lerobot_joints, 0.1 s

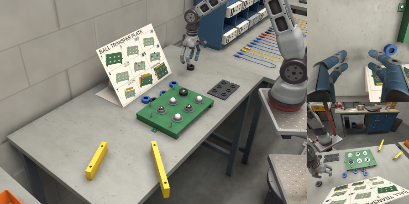R joints 26 24 106 0 50 -80, 766 -232 104, 0 0 -100, 60 80 0, 52, tips 19 -34 147, 18 34 147, -18 34 146, -18 -34 147. Torso joints 362. Base. Camera 925 1269 892, 2 -81 -58, -100 -3 1
{"j1.pos": 26.4, "j2.pos": 24.5, "j3.pos": 106.3, "j4.pos": 0.1, "j5.pos": 49.5, "j6.pos": -79.7, "grip.pos": 41, "thumb_x.pos": 18.7, "thumb_y.pos": -34.0, "thumb_z.pos": 146.7, "index_x.pos": 18.4, "index_y.pos": 34.1, "index_z.pos": 146.7, "middle_x.pos": -18.4, "middle_y.pos": 34.0, "middle_z.pos": 146.4, "ring_x.pos": -18.4, "ring_y.pos": -34.3, "ring_z.pos": 146.6, "t1.pos": 361.5, "forward.pos": 0.0, "left.pos": 0.0, "turn_left.pos": 0.0}

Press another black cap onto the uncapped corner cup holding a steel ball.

{"j1.pos": 31.9, "j2.pos": 27.5, "j3.pos": 103.9, "j4.pos": 0.1, "j5.pos": 48.9, "j6.pos": -85.1, "grip.pos": 41, "thumb_x.pos": 18.7, "thumb_y.pos": -33.9, "thumb_z.pos": 146.7, "index_x.pos": 18.4, "index_y.pos": 34.9, "index_z.pos": 147.0, "middle_x.pos": -18.4, "middle_y.pos": 33.9, "middle_z.pos": 146.4, "ring_x.pos": -18.4, "ring_y.pos": -34.2, "ring_z.pos": 146.7, "t1.pos": 361.5, "forward.pos": 0.1, "left.pos": 0.1, "turn_left.pos": 0.0}
